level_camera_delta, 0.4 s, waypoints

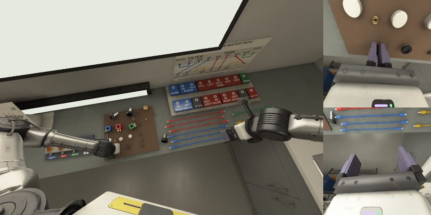R 307 506 93, -4 100 8, 94 1 33, 94. L -282 800 28, 0 100 0, 99 0 13, 8. Base. Head 12 69. Camera 837, 0 93 36, 100 0 0

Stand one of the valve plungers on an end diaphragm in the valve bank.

L448463501500500500499 B500500500
